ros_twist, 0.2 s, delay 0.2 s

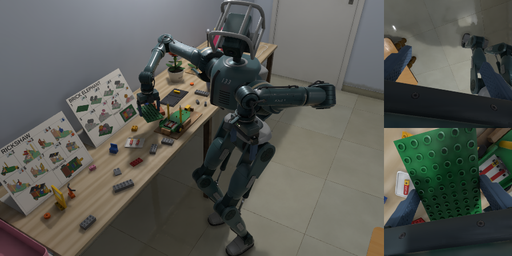R 369 -316 147, 0 -1 -100, -100 -2 0, 95. L 288 440 400, 0 0 -100, 0 -100 0, 110. Base. Camera 888 1227 1194, -37 -72 -59, -89 46 -2

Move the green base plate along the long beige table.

right_twist: {linear: {x: 0.084, y: 0.163, z: -0.055}, angular: {x: 0.01, y: -0.01, z: 0.39}}
right_gripper: {position: 0.085}
left_twist: {linear: {x: 0.000, y: 0.000, z: 0.000}, angular: {x: 0.00, y: 0.00, z: 0.00}}
left_gripper: {position: 0.110}
cmd_vel: {linear: {x: 0.000, y: 0.000}, angular: {z: 0.00}}
